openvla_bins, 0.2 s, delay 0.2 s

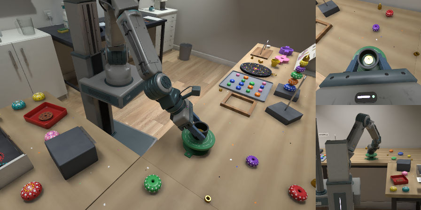R 149 88 640, 67 65 36, -14 59 -80, 54. Camera 525, 6 -80 -60

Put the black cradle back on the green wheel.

128 128 128 128 128 128 103
